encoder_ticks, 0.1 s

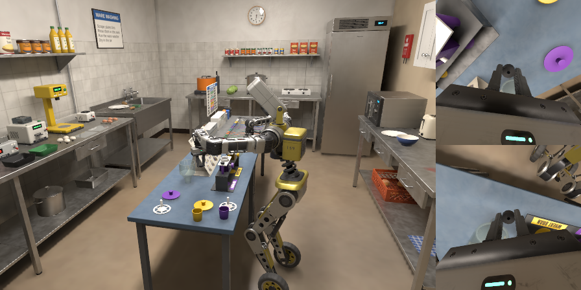R joints 80 76 -87 126 -96 86 8, 340 -296 122, 0 0 -100, -68 74 0, 25. L joints 97 51 -96 99 94 -88 8, 461 239 173, 0 -1 -100, 65 76 0, 25. Torso joints 373. Base. Camera -424 1694 875, 44 -84 -32, -89 -46 -2
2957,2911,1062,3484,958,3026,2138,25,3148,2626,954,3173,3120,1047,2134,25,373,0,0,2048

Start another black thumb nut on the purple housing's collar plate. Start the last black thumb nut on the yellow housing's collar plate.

2983,2878,1086,3495,992,3068,1945,15,3193,2606,955,3230,3157,1024,2404,0,372,0,0,2048
